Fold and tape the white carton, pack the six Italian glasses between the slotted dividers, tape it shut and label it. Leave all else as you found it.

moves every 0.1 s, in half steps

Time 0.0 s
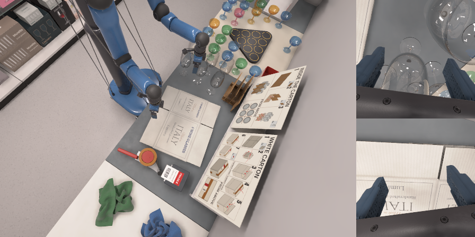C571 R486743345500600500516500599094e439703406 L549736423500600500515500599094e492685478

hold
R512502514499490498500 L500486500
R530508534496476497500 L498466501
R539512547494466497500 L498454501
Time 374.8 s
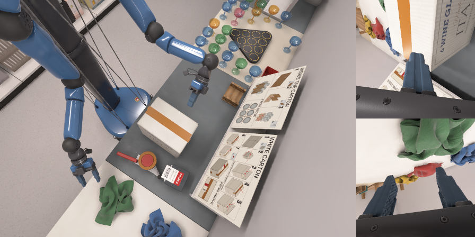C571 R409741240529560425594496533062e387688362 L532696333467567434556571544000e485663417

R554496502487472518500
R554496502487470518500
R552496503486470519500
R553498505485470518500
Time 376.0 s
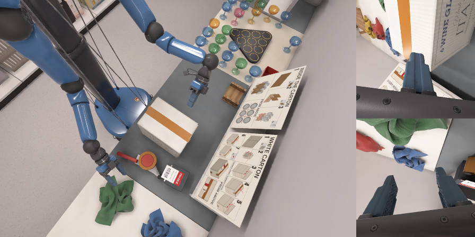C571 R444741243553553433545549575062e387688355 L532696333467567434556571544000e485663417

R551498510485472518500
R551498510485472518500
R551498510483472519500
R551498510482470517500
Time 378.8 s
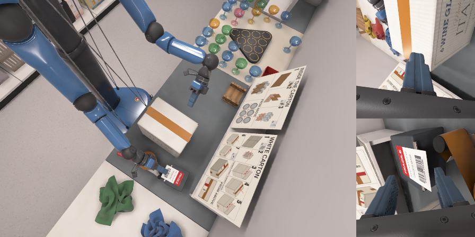C571 R501750254575554463452584525058e409682330 L532697333467567434556571544000e485663417

R523516487
R514510492
R504504498
hold
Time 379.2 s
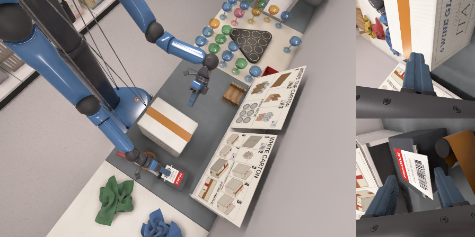C571 R504752252575554463452584525058e413680326 L532697333467567434556571544000e485663417

R498498501500500500460
R498498501500500500460
R500500500500500500460
R500500500500500500460
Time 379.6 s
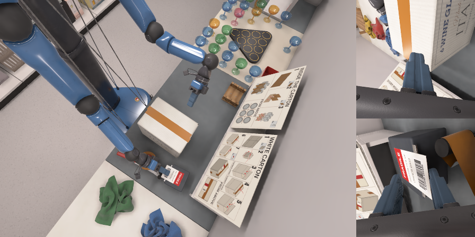C571 R504752253575554463452584525036e413680326 L532696334467567434556571544000e485663417

R500498500500500500464
R502498499500500500500
hold
hold
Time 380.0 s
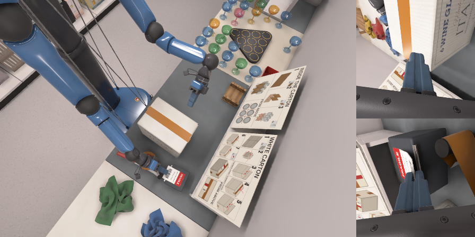C571 R504752253575555463451584525000e413680326 L532697333467567434556571544000e485663417

hold
hold
hold
R491496505
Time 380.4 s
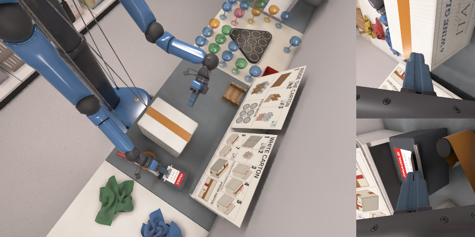C571 R504752252575554463452584525000e413680326 L532697333467567434556571544000e485663417

R482492510
R477488513
R479482512
R476480511
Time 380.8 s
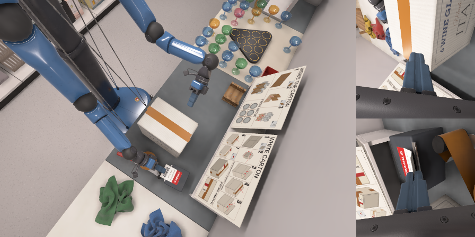C571 R500749255575555463451584525000e408683331 L532696333467567434556571544000e485663417

R475478512
R475476514
R475474514
R473466513
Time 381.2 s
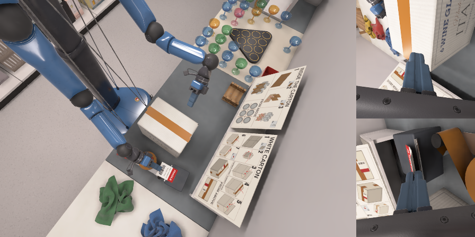C571 R495744258575555463451584525000e402686337 L532697333467567434556571544000e485663417

R471456514
R477442513
R482430510
R486426508
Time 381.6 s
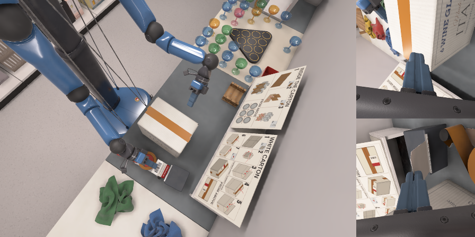C571 R489732260575555463451584525000e396687344 L532696333467567434556571544000e485663417

R488430507
R493456504
hold
hold
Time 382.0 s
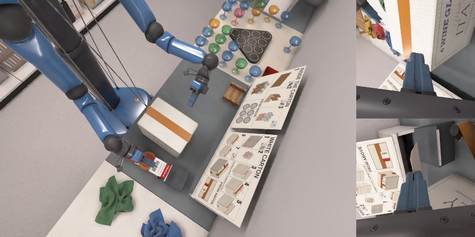C571 R487722261575555463451584525000e394688346 L532696334467567434556571544000e485663417

hold
hold
hold
hold
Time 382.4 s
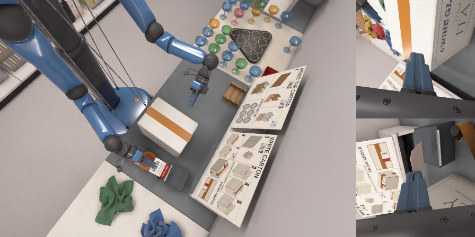C571 R488722261575555463451584525000e394688346 L532697333467567434556571544000e485663417

R502498499
hold
hold
hold
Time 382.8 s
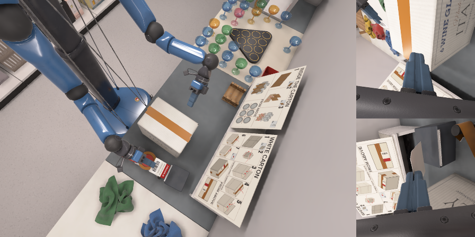C571 R488722261575555463451584525000e394688345 L532697333467567434556571544000e485663417

R505474502493506499500 L498492492507488508500
R514446504486512499500 L498484483513476516500
R515436510485514497500 L497484481516474516500
R513438516485514497500 L497486486516472516500
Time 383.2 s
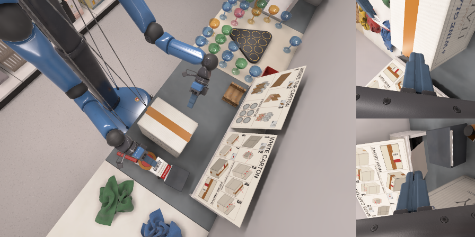C571 R490713262573550453454586521000e393688348 L531694331470570435542571556000e485663415

R514440522487512498500 L497486486516472516500
R514440529487510498500 L498488488516474516500
R511442533489510497500 L498488488514474517500
R509444536491510496500 L497490490514472517500
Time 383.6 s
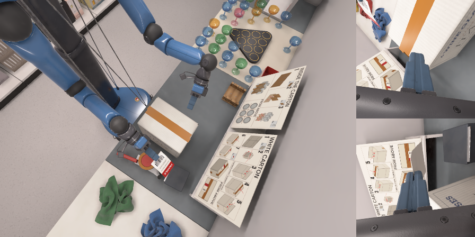C571 R493700268569544442457589517000e391688351 L531692328474573438519568571000e484662412

R506446540492510493500 L496492493516472516500
R505448545493510492500 L497492495516474516500
R504450548492508490500 L497492495516474516500
R504452548492508490500 L497494495516474516500
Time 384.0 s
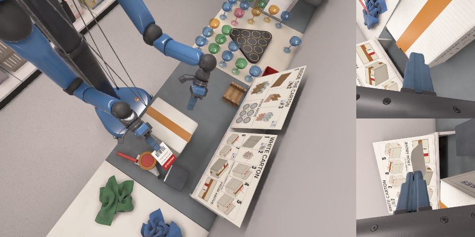C571 R494688278566537435464592515000e388688354 L530690326476578441495559580000e484661410

R505458550494508489500 L497496495514474517500
R505462554495508487500 L498494496515474519500
R505470559497504486500 L498494496517472518500
R509478561497502486500 L496494497516472516500
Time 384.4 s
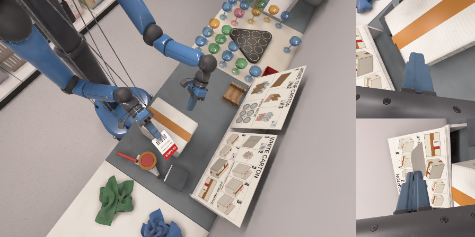C571 R495680290566528430473595513000e384688355 L530689325477581446470547583000e484659408

R511488565498500488500 L494492497516474516500
R513494566498496488500 L494490494516474516500
R515504565500494488500 L496490493516474516500
R518512566501492490500 L494490494516474516500
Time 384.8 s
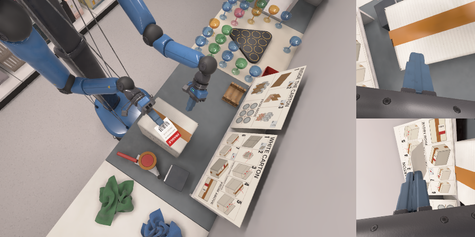C571 R497678304569521431482598512000e381688355 L529687324477584452448531580000e485656405

R519520563501490493500 L493486492516474516500
R518526561500488496500 L492484490516472516500
R518532561500486496500 L491484491516472516500
R517534559501486497500 L490480490516474516500
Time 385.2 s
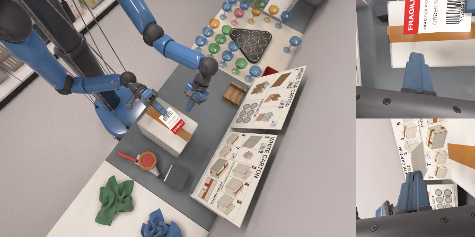C571 R502684318576518437486598510000e378688354 L527684322475587457429514569000e486652401

R516534558502486499500 L490478485516474516500
R516532553502486499500 L489476483515474515500
R509520534 L492486490509484509500
R502506512
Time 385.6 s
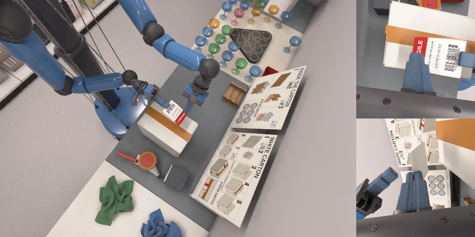C571 R504690329581517444486598510000e378688353 L525680319473588462418500557000e486647397

hold
R500500500502498499500 L498498501
hold
R499498498500500500500
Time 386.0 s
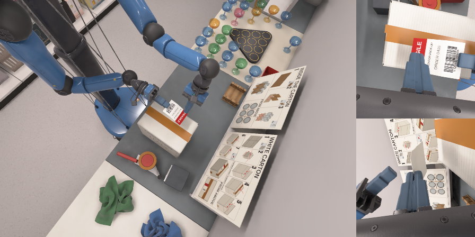C571 R505690329581517445486598511000e377688353 L525680319473588462418500557000e486647397

R500502500 L500500500
R505520497501502502500
R508538493501502506500 L500502500
R506546494502502508500 L497516499
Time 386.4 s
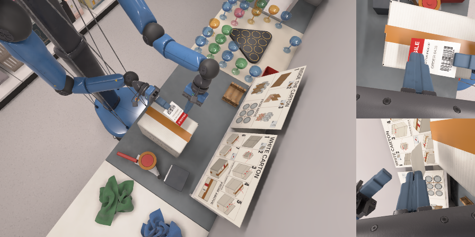C571 R505695328580519444484598511000e379688353 L525680319473588462418500557000e486647397

R502546499506502511500 L492532498
R496542502511500517500 L490538494
R491536505516500521500 L488538495
R492530507518500524500 L488536495
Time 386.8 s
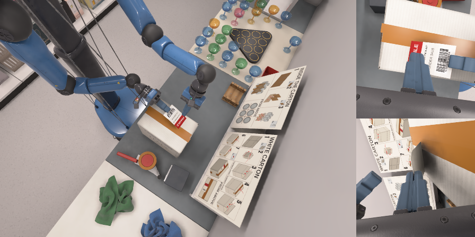C571 R505704328577533445473594519000e380688354 L523688318473588462418500557000e484650398

R492526507519500526500 L488538495
R496524505519500526500 L491538496
R496522502519500526500 L491538496
R498512501511500517500 L491538496
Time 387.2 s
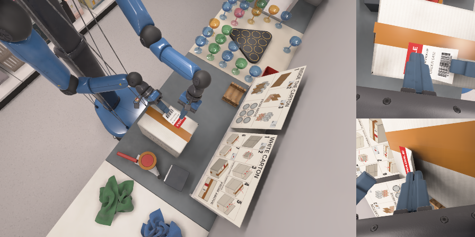C571 R504710329568555452455584531000e385688354 L521696317473588462418500557000e483652398

R498504501 L491540496497502499500
L488558500
L489572504500500500500
L494560506
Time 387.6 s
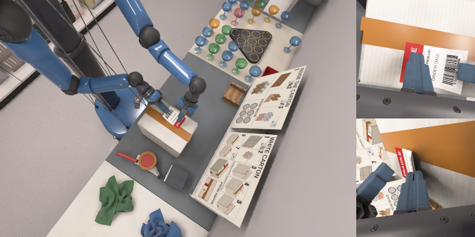C571 R504710329567557452453582533000e385688354 L519709317473588461418500558000e481654399

R500498500500500500512 L499538503
R500496500 L502518499
R500494500 L500508500
hold
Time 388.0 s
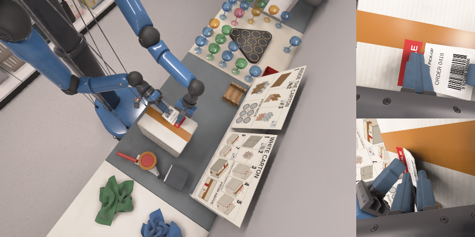C571 R503710330567557452453582533012e385688354 L518713317473588461418500557000e481654399

R498498501
R485492510
R467484518500500500509
R442476507501500502500
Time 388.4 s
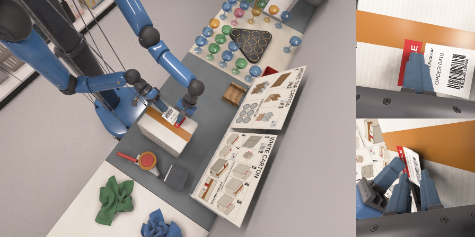C571 R499708332567557452453582532021e382688354 L518713317473588461418500557000e481654399

R424470487502500504511
R413468470502500504500
R410468461504500503512 L498506501
R408468457505500504500 L493496504
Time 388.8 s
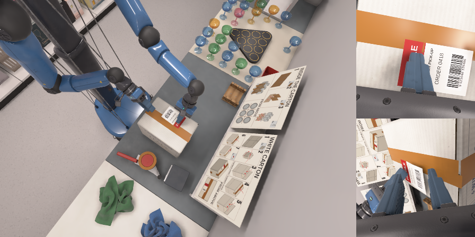C571 R481701327566559454451580534045e365686354 L518713317473588461418501557000e481654399

R414470460 L483488511
R447480479 L467486523
R481492494 L457494533
L468510525
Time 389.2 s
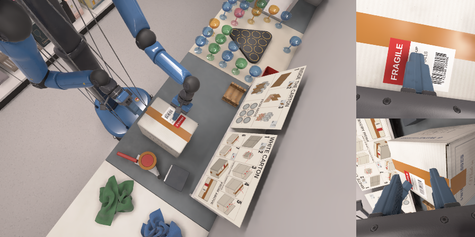C571 R468696321565561455450579535045e354682359 L512712322473588461418501557000e475663404

L485518510
L491504505
R504502498501500502500 L483488511
L467486523
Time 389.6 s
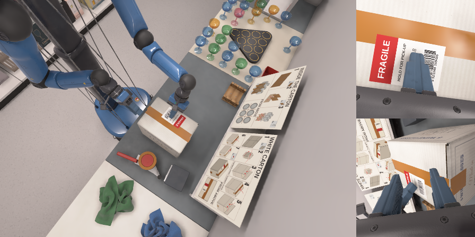C571 R469696321565561455450579535045e355682359 L509713324473588461418500557000e472667407

L457494530
L468508525
L485518510
L496516502
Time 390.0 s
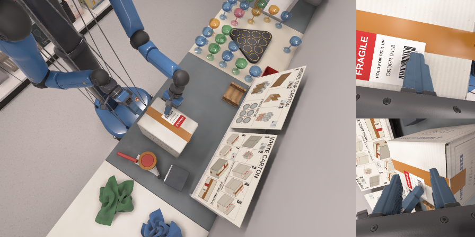C571 R469696322565561455450579535045e355682359 L502713329473588461418501557000e467672412

hold
hold
hold
hold
R501502497
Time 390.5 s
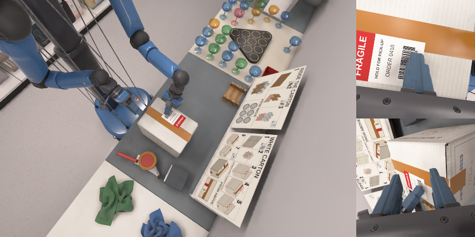C571 R469696322565561455450579535045e355682359 L502713329473588461418500557000e467672412

hold
hold
hold
R501480481500500500518 L503486501500500500510
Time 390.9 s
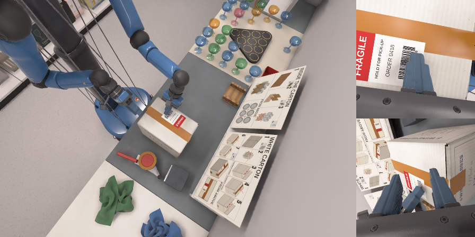C571 R469696321565562455449579535045e355682359 L502713329473588461418500558000e467672412

R500462463500500500536 L504464507499500498527
R500454459 L511448533493500495500
R499456462 L517446559488500491540
R498472480 L520444573487500489540
